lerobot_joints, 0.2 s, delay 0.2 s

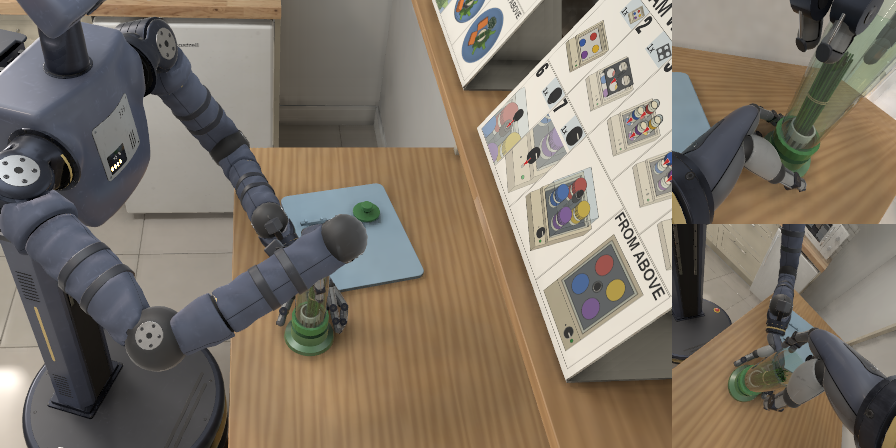R joints 70 26 -55 79 102 -99 -66, 522 -83 186, 0 0 -100, -48 88 0, 86, tips 15 -4 124, 24 97 126, 6 97 125, -10 40 66, -22 39 60. L joints 22 19 -52 105 6 -44 93, 520 -74 30, 15 -80 -58, -98 -19 0, 96, tips 15 10 124, 24 -102 126, 6 -104 125, -10 -40 66, -21 -39 60. Torso joints 727. Base. Camera 730 -928 1175, -14 70 -70, 96 27 7
{"right_j1.pos": 70.3, "right_j2.pos": 25.9, "right_j3.pos": -54.5, "right_j4.pos": 79.4, "right_j5.pos": 102.3, "right_j6.pos": -98.5, "right_j7.pos": -65.9, "right_grip.pos": 89, "right_thumb_x.pos": 15.2, "right_thumb_y.pos": -3.5, "right_thumb_z.pos": 124.5, "right_index_x.pos": 23.8, "right_index_y.pos": 97.2, "right_index_z.pos": 125.6, "right_middle_x.pos": 6.2, "right_middle_y.pos": 97.3, "right_middle_z.pos": 125.3, "right_ring_x.pos": -10.1, "right_ring_y.pos": 39.9, "right_ring_z.pos": 65.9, "right_little_x.pos": -21.6, "right_little_y.pos": 38.9, "right_little_z.pos": 59.7, "left_j1.pos": 22.3, "left_j2.pos": 18.8, "left_j3.pos": -51.6, "left_j4.pos": 104.5, "left_j5.pos": 6.0, "left_j6.pos": -43.9, "left_j7.pos": 93.3, "left_grip.pos": 100, "left_thumb_x.pos": 15.2, "left_thumb_y.pos": 9.7, "left_thumb_z.pos": 123.5, "left_index_x.pos": 23.9, "left_index_y.pos": -101.8, "left_index_z.pos": 125.6, "left_middle_x.pos": 6.3, "left_middle_y.pos": -103.6, "left_middle_z.pos": 125.4, "left_ring_x.pos": -9.9, "left_ring_y.pos": -40.4, "left_ring_z.pos": 66.1, "left_little_x.pos": -21.5, "left_little_y.pos": -38.7, "left_little_z.pos": 59.5, "t1.pos": 726.8, "forward.pos": 0.0, "left.pos": 0.0, "turn_left.pos": 0.0}

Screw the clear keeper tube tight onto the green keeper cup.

{"right_j1.pos": 80.2, "right_j2.pos": 19.4, "right_j3.pos": -68.6, "right_j4.pos": 65.8, "right_j5.pos": 111.9, "right_j6.pos": -109.9, "right_j7.pos": -96.1, "right_grip.pos": 90, "right_thumb_x.pos": 15.2, "right_thumb_y.pos": -3.7, "right_thumb_z.pos": 124.7, "right_index_x.pos": 23.8, "right_index_y.pos": 97.0, "right_index_z.pos": 125.6, "right_middle_x.pos": 6.2, "right_middle_y.pos": 97.3, "right_middle_z.pos": 125.3, "right_ring_x.pos": -10.2, "right_ring_y.pos": 40.0, "right_ring_z.pos": 66.2, "right_little_x.pos": -21.6, "right_little_y.pos": 38.9, "right_little_z.pos": 60.0, "left_j1.pos": 22.4, "left_j2.pos": 18.8, "left_j3.pos": -51.6, "left_j4.pos": 104.6, "left_j5.pos": 6.1, "left_j6.pos": -44.1, "left_j7.pos": 93.3, "left_grip.pos": 100, "left_thumb_x.pos": 15.1, "left_thumb_y.pos": 9.7, "left_thumb_z.pos": 123.5, "left_index_x.pos": 24.0, "left_index_y.pos": -103.6, "left_index_z.pos": 125.7, "left_middle_x.pos": 6.2, "left_middle_y.pos": -103.7, "left_middle_z.pos": 125.4, "left_ring_x.pos": -9.9, "left_ring_y.pos": -40.4, "left_ring_z.pos": 66.3, "left_little_x.pos": -20.8, "left_little_y.pos": -38.8, "left_little_z.pos": 58.7, "t1.pos": 726.0, "forward.pos": 0.0, "left.pos": 0.0, "turn_left.pos": 0.0}
